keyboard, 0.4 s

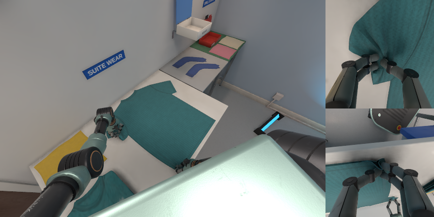R 98 789 151, -41 90 17, -61 -13 -78, 0, tips 0 -4 139, 12 10 143, -12 6 142. L -308 792 369, 0 100 0, 63 0 77, 2, tips 0 10 141, 12 -10 143, -12 -10 143. Base. Head -22 54. Camera 1606, 0 81 59, 100 0 0

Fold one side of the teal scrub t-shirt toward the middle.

R> d3 w3 z10 thumb 0 -2 2 index 0 4 2 middle 0 2 2 L> d3 r1 w3 z6 thumb 0 -10 -3 index 0 9 -3 middle 0 8 -2
